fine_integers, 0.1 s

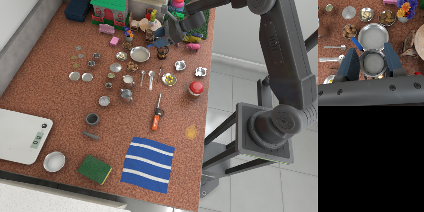R 439 -340 111, 76 19 -62, 25 -97 0, 45. Camera 384 296 741, -2 -45 -89, -98 -19 11
43892,-34037,11052,-27148,-3440,-13092,4526

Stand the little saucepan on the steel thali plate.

45982,-33715,10595,-27886,-1358,-13443,3531
